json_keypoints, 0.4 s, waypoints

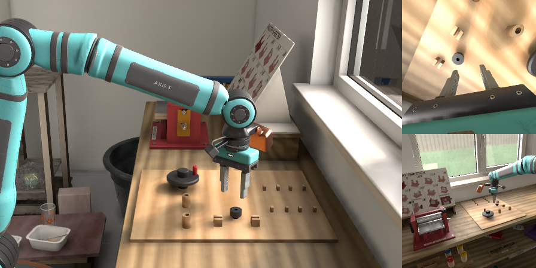R 667 260 853, 0 1 -100, -96 28 0, 48. Base. Camera 994 -902 1459, -32 88 -35, 94 35 2
{"arm": {"points": [666.0, 259.6, 973.5, 699.4, 250.8, 853.6, 633.7, 269.7, 853.4]}, "base": [0.0, 0.0, 0.000]}

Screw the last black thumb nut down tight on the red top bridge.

{"arm": {"points": [688.6, 234.8, 963.3, 723.6, 231.5, 843.6, 655.7, 239.4, 843.1]}, "base": [-0.2, 0.8, 0.000]}
